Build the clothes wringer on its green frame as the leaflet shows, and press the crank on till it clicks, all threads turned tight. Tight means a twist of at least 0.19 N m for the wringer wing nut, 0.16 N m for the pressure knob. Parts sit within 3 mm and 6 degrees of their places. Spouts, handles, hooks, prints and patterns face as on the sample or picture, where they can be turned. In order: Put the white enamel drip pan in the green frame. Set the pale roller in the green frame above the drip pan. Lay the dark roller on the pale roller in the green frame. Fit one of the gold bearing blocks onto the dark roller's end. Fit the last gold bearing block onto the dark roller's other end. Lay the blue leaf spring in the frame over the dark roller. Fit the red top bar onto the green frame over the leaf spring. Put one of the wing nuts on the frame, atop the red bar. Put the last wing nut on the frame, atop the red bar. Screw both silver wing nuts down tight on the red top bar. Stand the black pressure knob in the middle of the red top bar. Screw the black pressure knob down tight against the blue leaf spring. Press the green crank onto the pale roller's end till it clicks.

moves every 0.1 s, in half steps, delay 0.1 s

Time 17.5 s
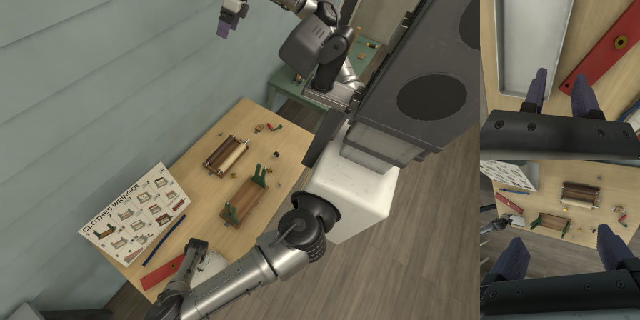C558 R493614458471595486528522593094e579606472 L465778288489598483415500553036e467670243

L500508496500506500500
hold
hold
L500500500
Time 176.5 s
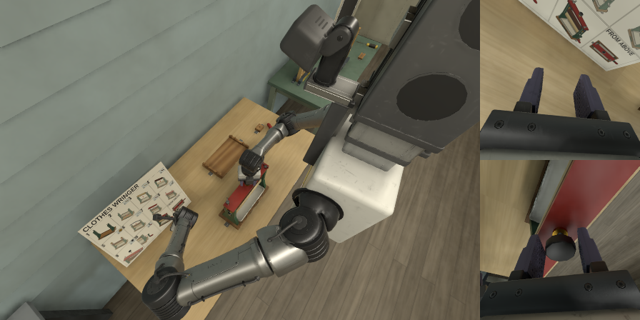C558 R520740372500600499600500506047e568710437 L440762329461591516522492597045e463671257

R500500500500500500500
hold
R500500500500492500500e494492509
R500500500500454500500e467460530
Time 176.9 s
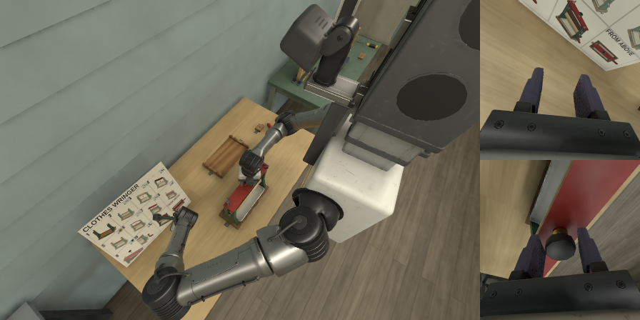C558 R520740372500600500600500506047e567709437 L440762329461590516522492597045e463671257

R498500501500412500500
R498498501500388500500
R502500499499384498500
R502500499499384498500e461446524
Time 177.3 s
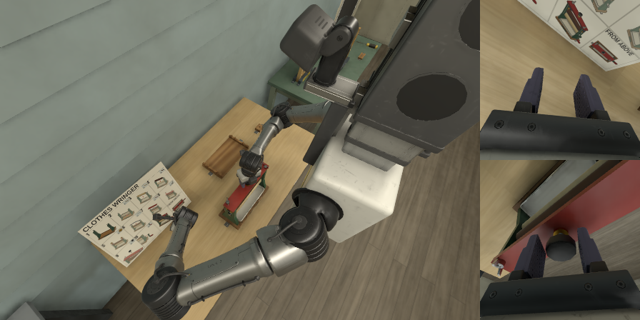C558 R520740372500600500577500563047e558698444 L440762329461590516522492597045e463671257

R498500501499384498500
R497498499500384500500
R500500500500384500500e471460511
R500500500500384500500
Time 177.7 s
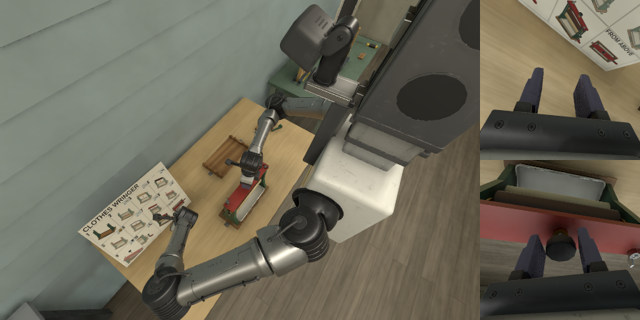C558 R520741372500600500516500599047e552690447 L440762329461590516522492597045e463671257

R500500500499384498500
R499498498499384498500
R500498500500384500500
R500498500500384500500
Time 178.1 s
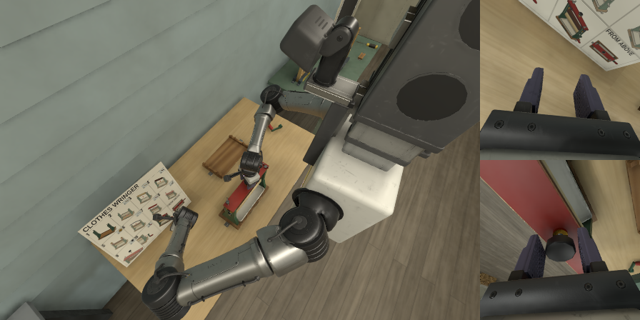C558 R520741372500600500439500579047e546681448 L440762329461590516522492597045e463671257

R500500500500384500500
R500500500500384500500
R500500500500384500500
R499498498500384500500
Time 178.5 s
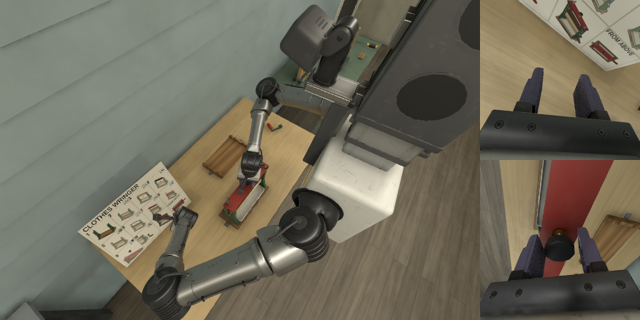C558 R520741372500600500400500508047e539671448 L440762329461590516522492597045e463671257

R499500498502382499500e465446484
R500500500502382499500
R498500501500384500500
R500498500499384498500
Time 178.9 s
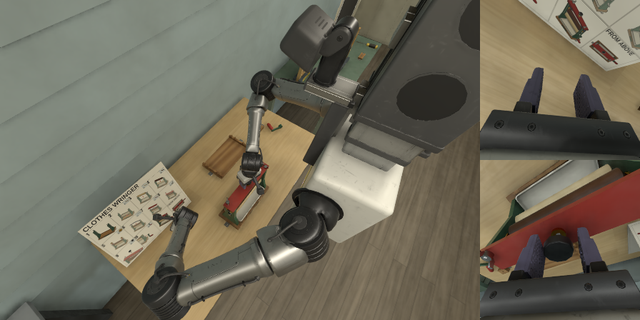C558 R520741372499600501427500432047e533661445 L440762329461590516522492597045e463671257

R500500500500384500500e471448476
R499500498502384499500
R500500500502384499481
R500500500500384500500e485472483
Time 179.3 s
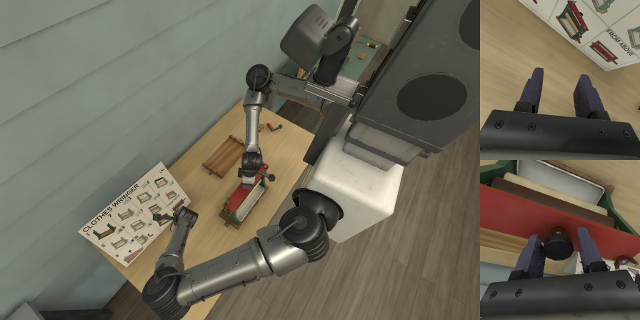C558 R520741372500600500500500400047e527650441 L440762329461590516522492597045e463671257

R500498500500392500500e492482491
R502500499500430500500
R499500498500478500500
R500502500500542500500
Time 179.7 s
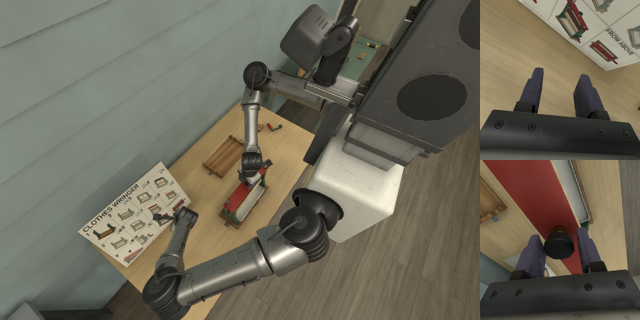C558 R520740372500600500565500424041e524645438 L440761329461590516522492597045e463671257

R502502499500590500500
R502502499499614498500
R502502499499620498500
R503502498498620501500
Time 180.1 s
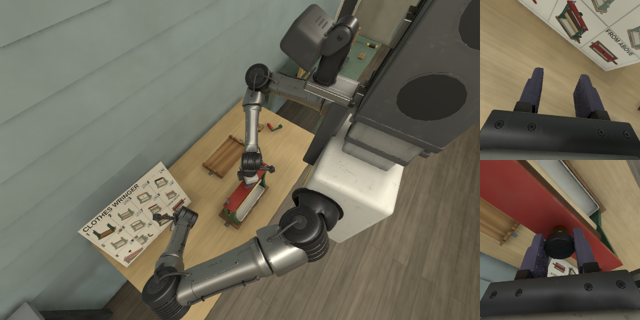C558 R520740373500600500522500402036e528652442 L440762330461590516522492597045e463671257

R502502496498620501500e530552522
R502502496497620499500
R501500495497620499500
R501500495498620501500
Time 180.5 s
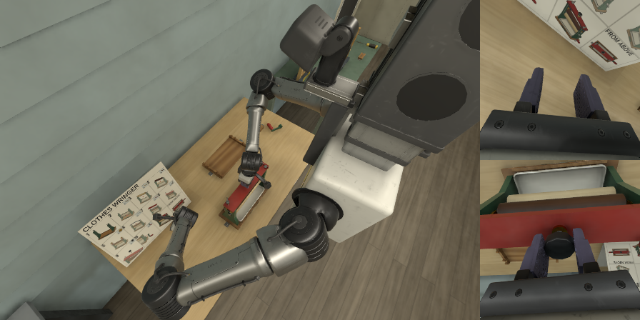C558 R520740373500600501442501418036e534662446 L440762330461590516522492597045e463671257

R501500495498620501500
R500500493498618501500e529548506
R500500493497618502500
R498500492497620502500
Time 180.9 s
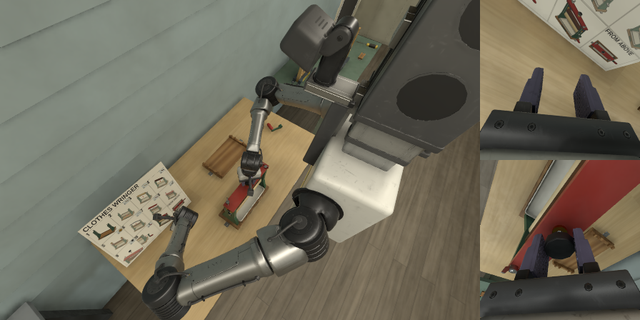C558 R520741373501600502401501488036e540673448 L440762330461591516522492597045e463671257

R498500492498620504500
R496500493499620503500
R496500493499620503500
R494500494500620504500e525538494
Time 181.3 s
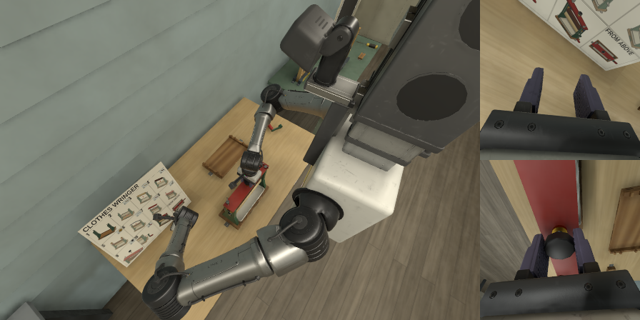C558 R521741373501600501424501565036e547683448 L440762330461591516522492597045e463671257

R494500494500620504500e523534491
R493500497500620504500e528540488
R493500497502620503500
R495500499501620502500
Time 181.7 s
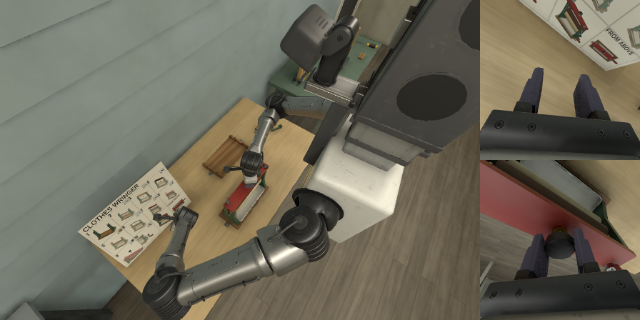C558 R521741373501600500498500600036e553691447 L440762330461591516522492597045e463671257

R493500500501622502500
R494500501503620501500
R495500503503620501500e522532482
R495500503503620501500e509514492
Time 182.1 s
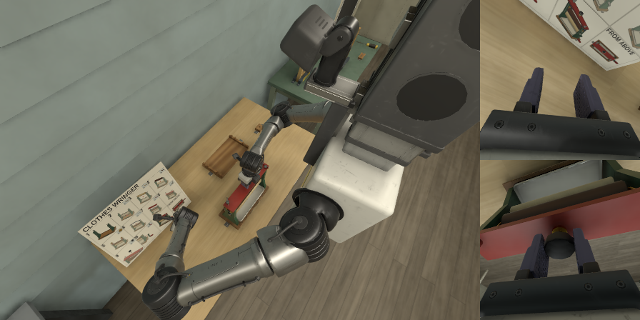C558 R520741372500600499572500569036e561702442 L440762329461591516522492597045e463671257

R498500504502620499511
R498500504502620499500e531536474
R499500505502612499500
R500500504502574499500
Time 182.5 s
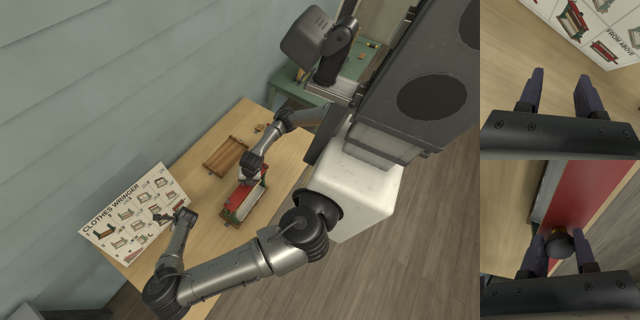C558 R520741372500600499600500492038e565707439 L440762329461591516522492597045e463671257

hold
hold
R500500500500500500500
hold
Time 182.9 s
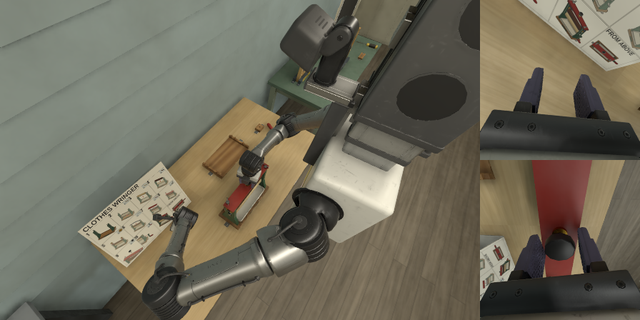C558 R520741372500600500592500460047e569711436 L440762329461591516522492597045e463671257

hold
hold
R498500501500456500500
R498500501500412500500
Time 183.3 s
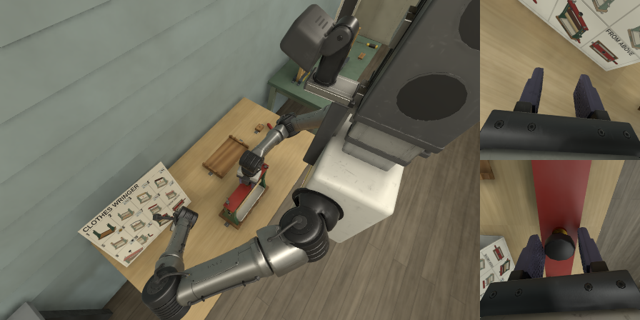C558 R520741372500600500593500462047e569711436 L440762329461591516522492597045e463671257

R498500501500390500500
R500500500500390500500
R500500500500390500500e459450529
R500498500500388500500
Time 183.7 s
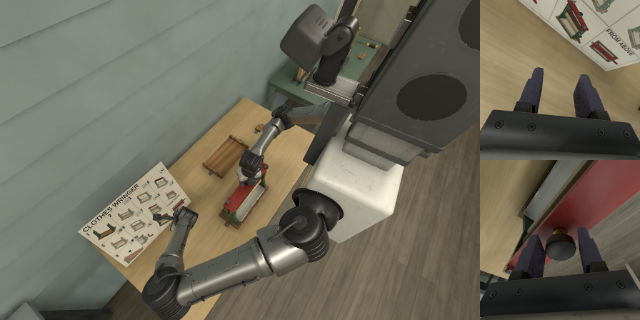C558 R520741372500600500593500536047e562703442 L440762329461590516522492597045e463671257

R500498500499388498500
R499498498499390498500
R500500500500390500500
R500500500500390500500
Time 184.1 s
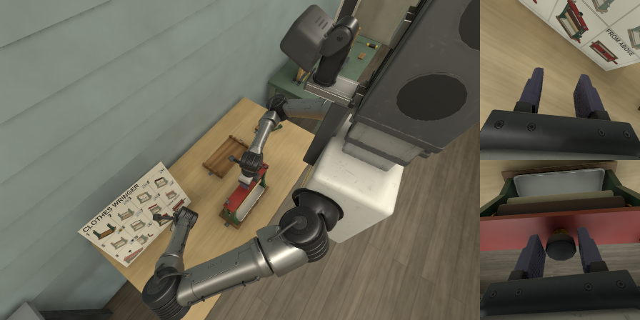C558 R520741372500600500539500592047e554693446 L440762329461590516522492597045e463671257

R500500500499390498500e464450510
R499498498499390498500
R498498501500390500500
R500500500500388500500
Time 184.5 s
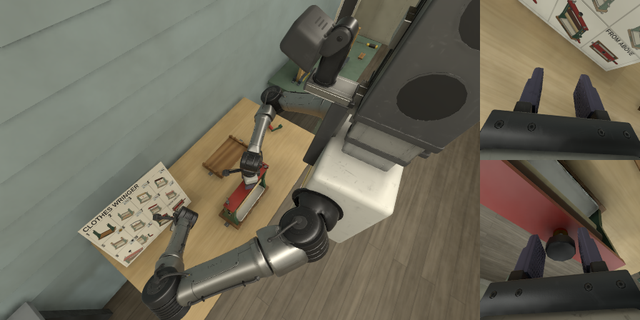C558 R520741372500600500463500593047e547683448 L440762330461590516522492597045e463671257

R500500500500388500500e467450499
R499500498500390500500
R500498500500390500500
R500500500499390498500
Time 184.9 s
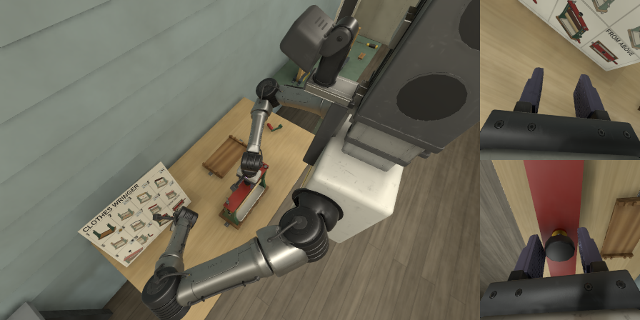C558 R520741372500600501408499539047e540673448 L440762329461590516522492597045e463671257

R500500500499388498500
R500500500500388500500e468448487
R500498500500388500500
R500498500500390500500
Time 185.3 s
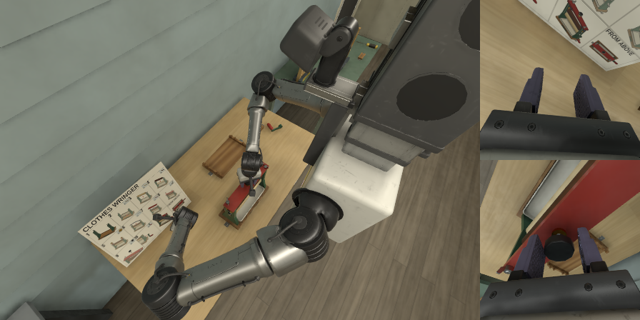C558 R520741372500600500407500462047e535664446 L440762329461590516522492597045e463671257

R499500498500390500500
R499500498500390500500
R499500498502388499500e470452469
R500500500502390499500
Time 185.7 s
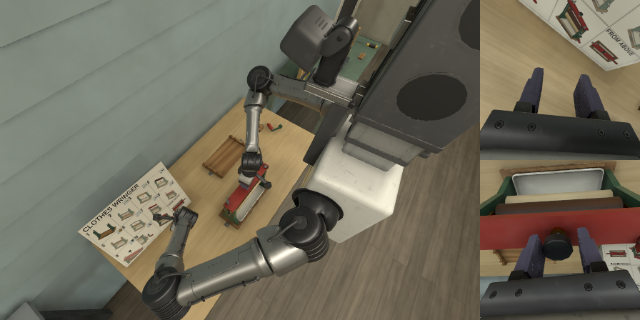C558 R520741372500600500461500408047e529654443 L440762329461590516522492597045e463671257

R500500500500390500500e482464483
R501500502500388500481e489478486
R501500502500390500500e499496498
R499500498500396500500e497496495
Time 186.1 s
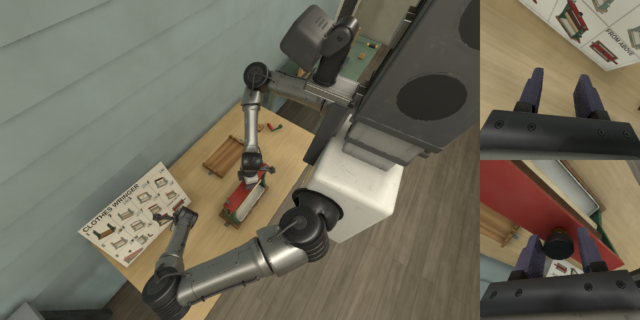C558 R520741373500600500539500408047e525647438 L440762330461591516522492597045e463671257

R500500500500434500500
R501500497500480500500
R499502498500542500500
R499502498500588500500
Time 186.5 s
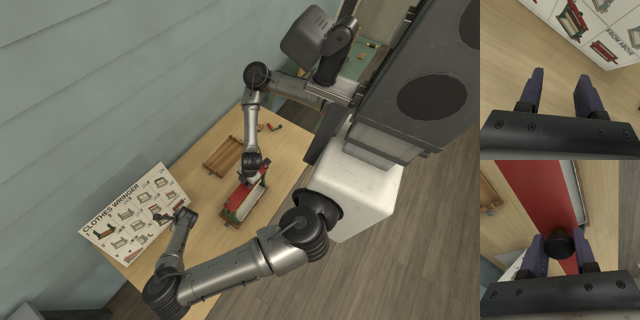C558 R520741373500600500568500427036e524646438 L440762330461591516522492597045e463671257

R500500500500614500500
R501500497500620500500
R501500497500622500500
R501500497500620500500
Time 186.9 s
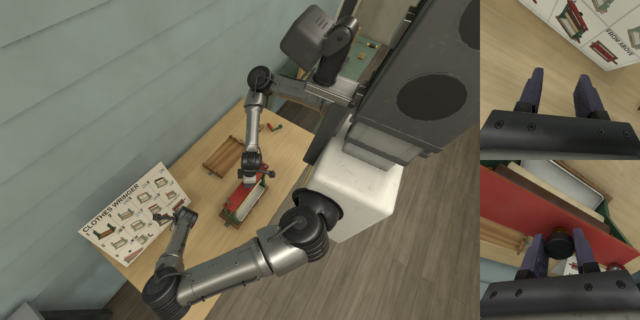C558 R520741373500600500497500400036e529655443 L440762330461590516522492597045e463671257

R501500497498620501500e528548516
R501500495498620501500
R501500495498620501500
R501500495498622501500
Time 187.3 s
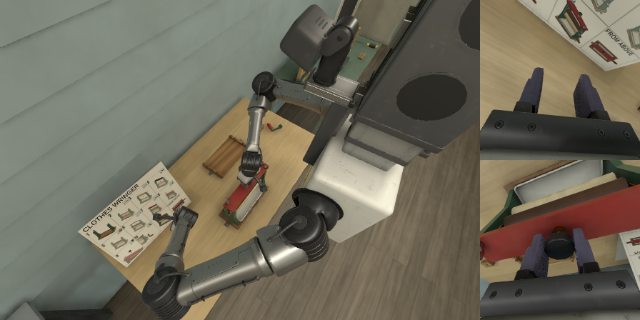C558 R520741373500600501424500435036e535665447 L440762330461590516522492597045e463671257

R499500494498620501500
R499500494498620501500
R499500494497620502500
R499500494497620502500e533548501
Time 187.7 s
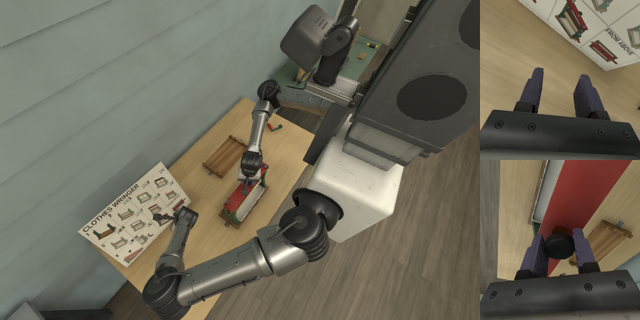C558 R520741373501600501401500513036e542676448 L440762330461591516522492597045e463671257

R497500495499620503500
R497500495499620503500
R495500496499622503500e528540492
R495500496499620503500
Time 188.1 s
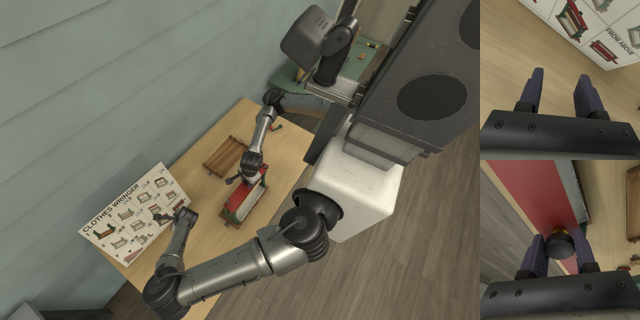C558 R521741373501600500443500582036e549686448 L440762330461591516522492597045e463671257

R495500496501620502500
R495500499502620503500
R495500499502620503500
R495500499501622502500
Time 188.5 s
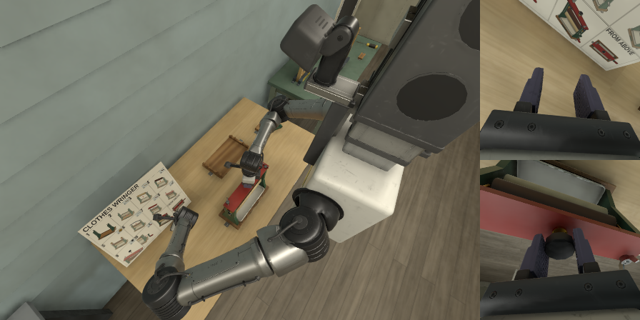C558 R521741372501600500522500597036e556694446 L440762329461591516522492597045e463671257

R496500500501622502500e529542478
R496500500503620501500e514520489
R497500502502620499500e511514491
R497500502500620500511
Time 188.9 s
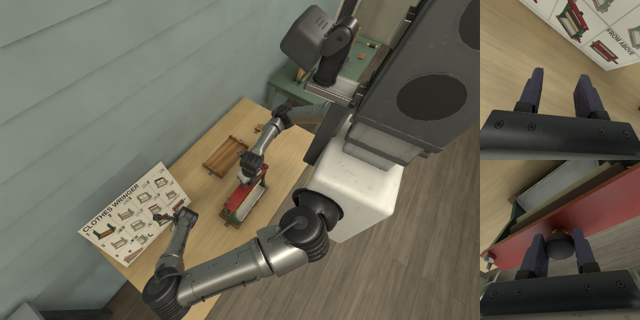C558 R520741372500600500587500548036e562702442 L440762329461591516522492597045e463671257

R498500504502620499500
R499500503502612499500
R499500503502572499500
R503502501500530500500
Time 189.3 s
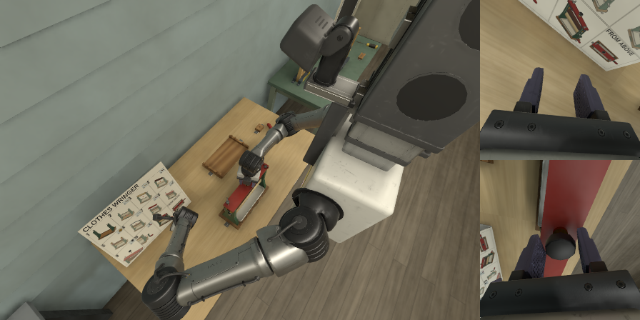C558 R520741372500600500596500471047e568710437 L440762329461591516522492597045e463671257

hold
hold
R500500500
hold
hold
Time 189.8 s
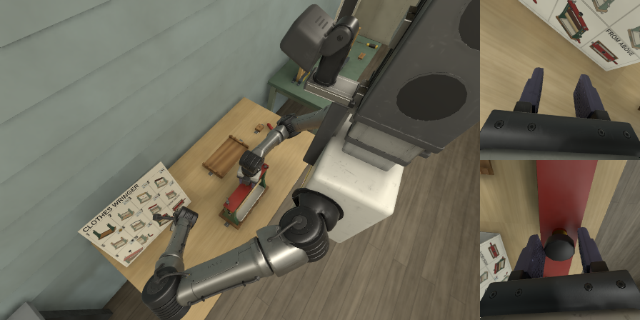C558 R520741372500600500594500466047e569712435 L440762329461591516522492597045e463671257

R500500500500454500500
R499500498500406500500e463458535
R497498502500384500500
R498498501500384500500
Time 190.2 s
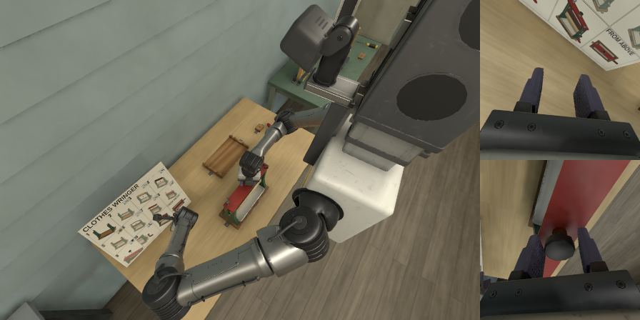C558 R520741372500600500600500507047e566708438 L440762329461590516522492597045e463671257

R500500500500382500500
R499500498500384500500
R500498500499382498500
R499498498499384498500e460446520
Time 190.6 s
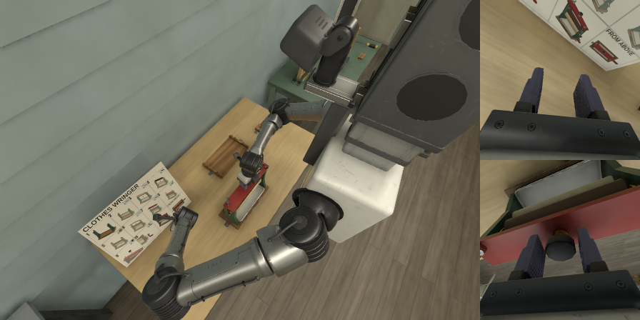C558 R520741372500600500562500578047e558698444 L440762329461590516522492597045e463671257

R500500500500384500500
R500500500500384500500
R502500499499384498500
R499498498499382498500
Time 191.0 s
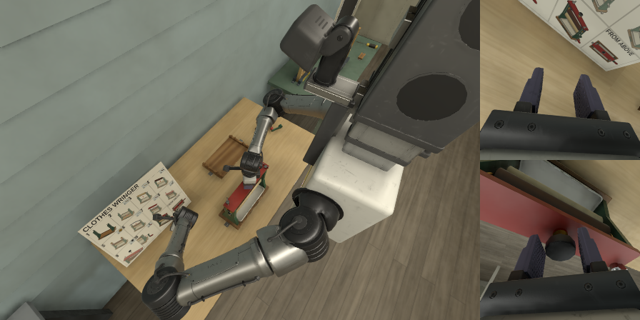C558 R520741372500600501484499599047e550687448 L440762329461590516522492597045e463671257

R497498499500382500500e463446504
R500500500500384500500
R500500500500384500500
R500500500500382500500
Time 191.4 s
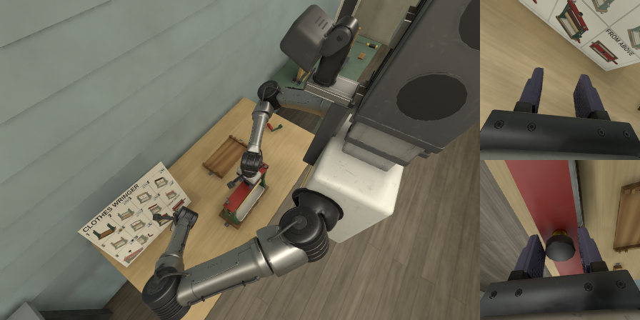C558 R520741372500600501416499555047e543677448 L440762330461590516522492597045e463671257

R500498500500382500500
R500498500499384498500e466444490
R500500500501384497500
R497500499500384500500
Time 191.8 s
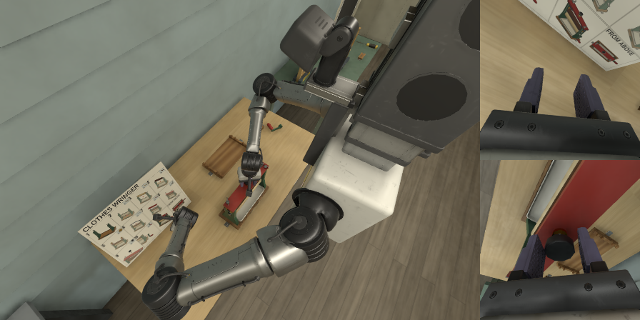C558 R520741372500600500403500475047e536666447 L440762329461591516522492597045e463671257

R499500498500384500500
R500498500500382500500
R500500500500382500500e469444477
R500500500500382500500
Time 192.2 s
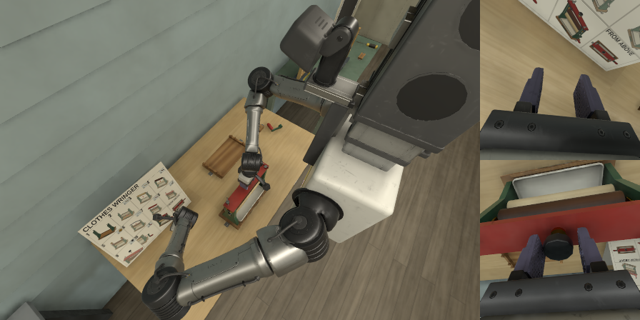C558 R520741372500600500453500412047e530656444 L440762329461590516522492597045e463671257

R499500498502384499500
R500500500502384499481e485474483
R500500500500384500500e500498500
R502500499500390500500e500500500
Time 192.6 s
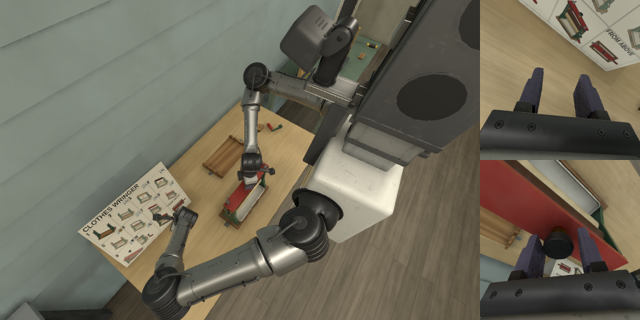C558 R520741373500600500534500406047e525647438 L440762329461590516522492597045e463671257

R502500499500428500500
R499502498500478500500
R500500500500542500500
R500500500500590500500
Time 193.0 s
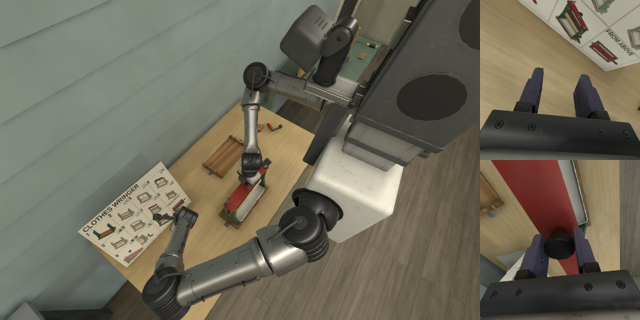C558 R520741373500600500566500425036e525647438 L440762330461590516522492597045e463671257

R502500499500614500500
R502500499500618500500
R501500497498620501490
R502500496498620501500
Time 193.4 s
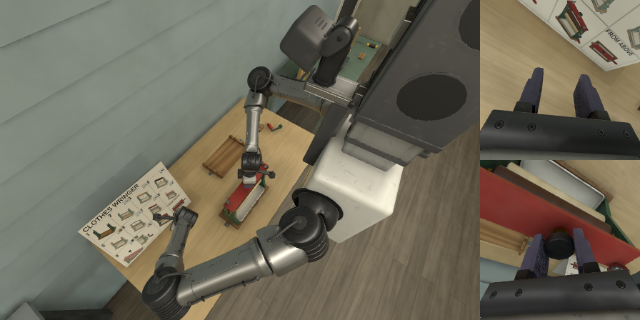C558 R520741373500600501495501400036e530656443 L440762330461590516522492597045e463671257

R502500496498620501500
R502500496497620499500
R501500495497620499500
R501500495498620501500e530548507
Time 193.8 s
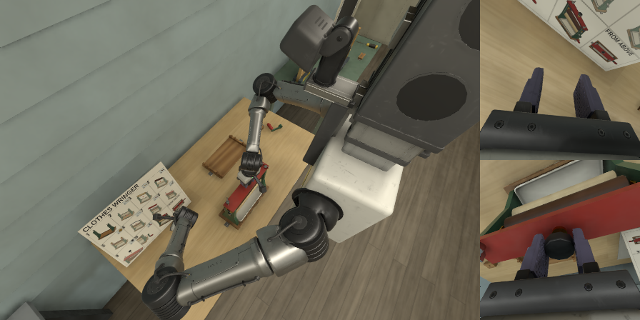C558 R520741373500600501422501437036e536667447 L440762330461590516522492597045e463671257

R500500493498620501500
R499500494498620501500
R499500494497620502500
R499500494498618504500
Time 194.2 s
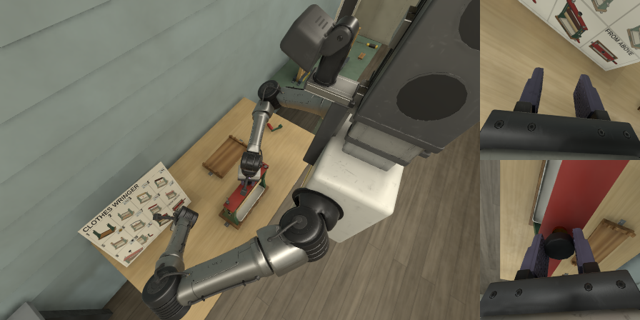C558 R520741373501600501401501516036e543677448 L440762330461591516522492597045e463671257

R496500493499618503500
R496500493499620503500e526540493
R495500496499620503500e524536493
R495500496500620504500
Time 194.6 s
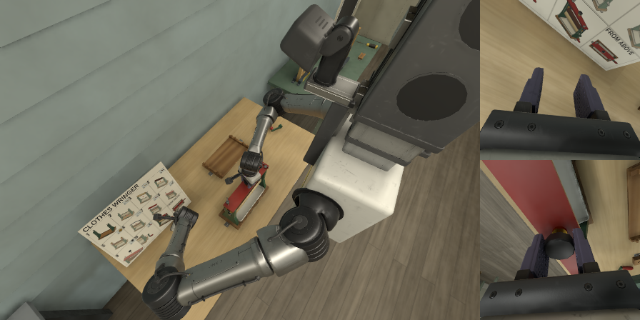C558 R521741373501600500445501584036e550686448 L440762330461591516522492597045e463671257

R493500497500620504500
R493500497502620503500
R495500499501620502500
R495500499501620502500
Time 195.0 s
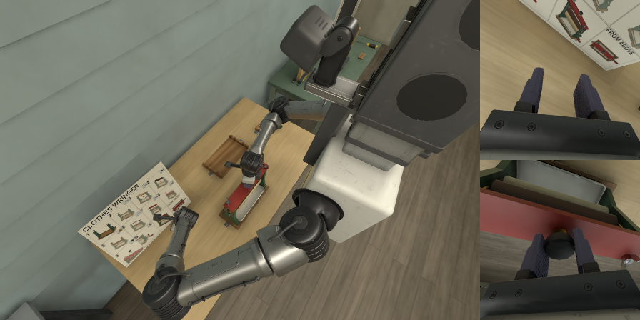C558 R521741372501600500525500597036e557696445 L440762330461591516522492597045e463671257

R496500500503620501500e527536479
R497500502503622501500e510514489
R497500502503622501500e512516488
R498500504502620499511
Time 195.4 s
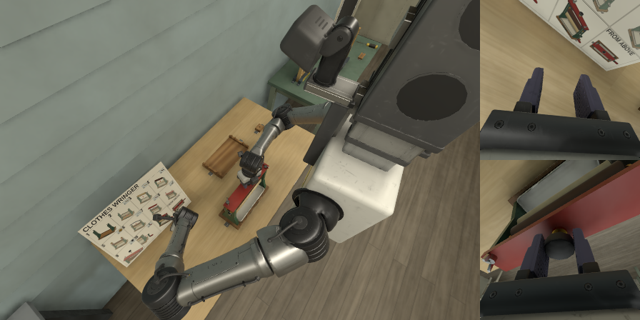C558 R520741372500600499589500546036e562703442 L440762329461591516522492597045e463671257

R498500504502618499500
R499500503502612499500
R500500504502572499500
hold
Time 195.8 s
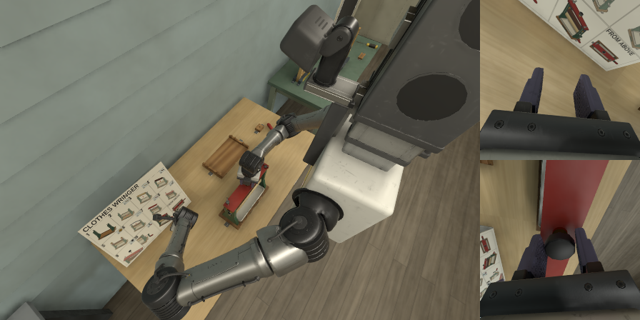C558 R520741372500600500595500469046e569711436 L440762329461591516522492597045e463671257

R500500500500504500500
hold
hold
hold
R500500500500454500500
